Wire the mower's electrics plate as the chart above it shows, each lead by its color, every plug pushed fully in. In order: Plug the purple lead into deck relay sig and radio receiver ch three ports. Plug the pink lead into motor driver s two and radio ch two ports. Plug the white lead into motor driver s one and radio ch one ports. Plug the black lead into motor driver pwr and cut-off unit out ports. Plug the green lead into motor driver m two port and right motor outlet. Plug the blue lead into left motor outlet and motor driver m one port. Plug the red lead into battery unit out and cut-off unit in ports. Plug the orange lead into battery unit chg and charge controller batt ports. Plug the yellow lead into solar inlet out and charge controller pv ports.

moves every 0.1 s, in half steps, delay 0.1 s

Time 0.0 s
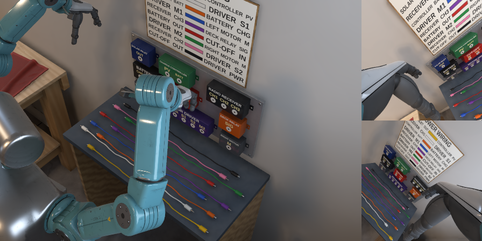C548 R501704439500600500554500584096t515488623i521606624m504606625e480713377 L426711543500600500447500415096t515512623i521394624m504394625e361710503

hold
Lm500502500
Li498500500m500519499
Li496500500m500544485
Li495500500m501556462
Li496500500m502543456
Lm502520467
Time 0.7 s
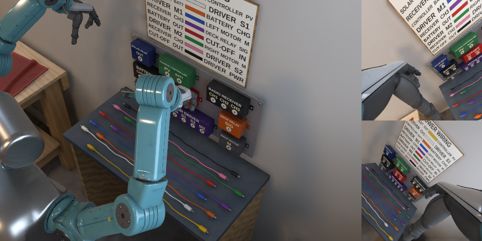C548 R501704439500600500554500584096t515488623i521606624m504606625e480713377 L426711543500600500447500415077t515512623i517395624m505446602e361710503

hold
Lm500502493
Lm500500495
Rm500498500 Lm500500496
Ri498500500m500481499
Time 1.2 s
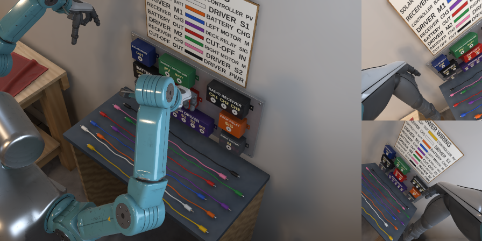C548 R501704439500600500554500584096t515488623i521606624m504606625e480713377 L426711543500600500447500415072t515512623i516395624m506456575e361710503

Ri496500500m500456485
Ri495500500m501444462
Ri496500500m502456456
Rm502480467
Rm501495485
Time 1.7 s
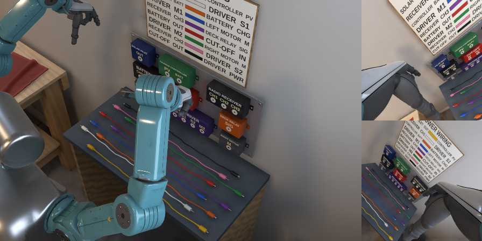C548 R501704439500600500554500584073t515488623i516605624m505546587e480713377 L426711543500600500447500415072t515512623i516395624m506456574e361710503

Rm501498493
Rm500500495
L495500490
L483500474
L467498452
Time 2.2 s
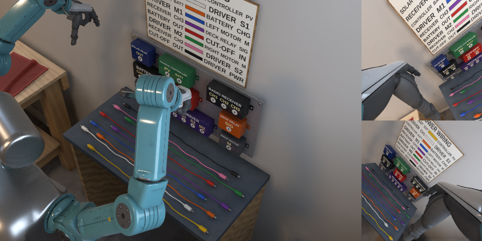C548 R501704439500600500554500584072t515488623i516605624m506544575e480713377 L426712541500600500447500415072t515512623i516395624m506456574e360709503

L451500428
L452500426
L463500444e452486500
L478502468
L493502487
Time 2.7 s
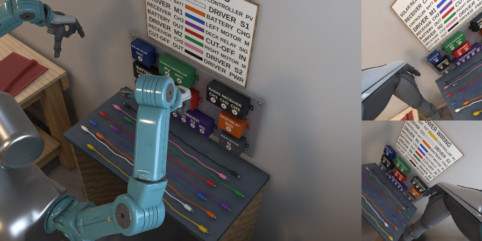C548 R501704439500600500554500584072t515488623i516605624m506544574e480713377 L415711526501600501447501415072t515512623i516395624m506456574e343706507

hold
hold
L500500500
B503497499
B510490495
